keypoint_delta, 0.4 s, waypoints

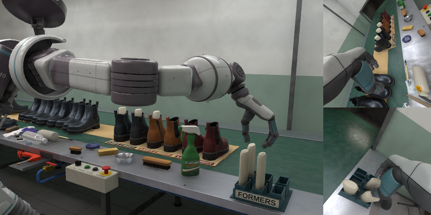R 348 283 1015, -3 99 11, 85 8 -52, 44, tips 22 25 153, 30 90 154, 6 90 154. L -691 191 1841, 2 96 26, -100 1 3, 60, tips 21 -17 153, 30 -98 155, 6 -98 154. Base. Camera 1253, 0 16 99, 100 -1 0

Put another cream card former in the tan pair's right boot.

R507503472502500500502500500t500500500i500500500m500500500 L501501500503499500494499500t500500500i500500500m500500500 B500500500
